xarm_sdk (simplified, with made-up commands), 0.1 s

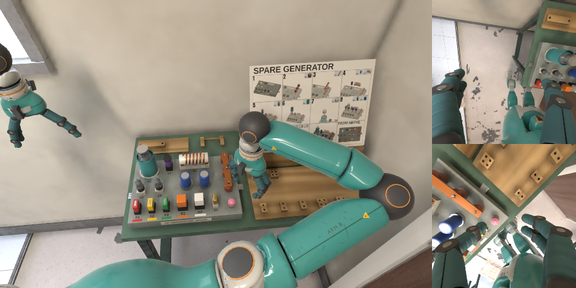R 348 -311 973, -1 -1 -100, -76 -65 1, 59, tips 0 -39 145, 12 38 147, -12 38 146. L 507 215 1110, 0 0 -100, 0 -100 0, 126, tips 0 75 145, 12 -74 147, -12 -74 147. Base. Camera -43 -159 1621, 65 -10 -75, -17 -99 -1
right.set_servo_cartesian([348.4, -311.2, 973.3, 179.4, -0.2, -49.6])
right.set_gripper_position(400)
right.move_thumb(0.0, -38.8, 145.4)
right.move_index(11.5, 37.9, 146.8)
right.move_middle(-11.5, 37.5, 146.5)
left.set_servo_cartesian([507.1, 215.5, 1110.0, 179.9, 0.0, 0.0])
left.set_gripper_position(850)
left.move_thumb(0.0, 75.1, 145.4)
left.move_index(11.5, -74.0, 146.6)
left.move_middle(-11.5, -74.0, 146.6)
base.move(0.0, 0.0, 0.0)

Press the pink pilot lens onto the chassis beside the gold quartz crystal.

right.set_servo_cartesian([348.2, -324.2, 986.3, 179.7, 0.1, -49.6])
right.set_gripper_position(403)
right.move_thumb(0.0, -38.9, 144.8)
right.move_index(11.5, 38.3, 146.8)
right.move_middle(-11.5, 38.3, 146.3)
left.set_servo_cartesian([507.2, 215.6, 1109.7, 180.0, 0.0, 0.0])
base.move(0.1, -0.1, 0.0)
